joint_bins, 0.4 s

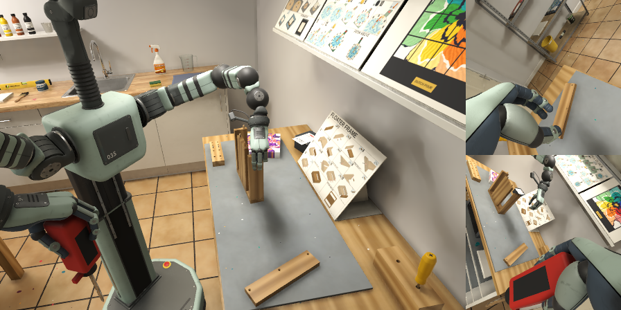R joints 146 38 27 52 56 -88 -128, 513 -353 472, 4 14 -99, 34 93 15, 25, tips -16 18 97, 18 51 103, 7 61 105, -11 61 102. L joints 111 46 86 86 64 -22 -97, 554 176 312, -1 1 -100, -54 84 1, 20, tips 12 -23 105, 20 -56 105, 5 -56 105, -8 -34 55. Torso joints 835. Base. Camera 931 -479 816, -49 69 -53, 84 54 -7

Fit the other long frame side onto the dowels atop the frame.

128 128 128 128 128 128 128 33 128 128 128 128 128 128 128 128 128 128 128 128 128 128 128 128 128 128 128 65 128 128 128 128 128 128 128 128 128 128 128 128 128 131 117 86
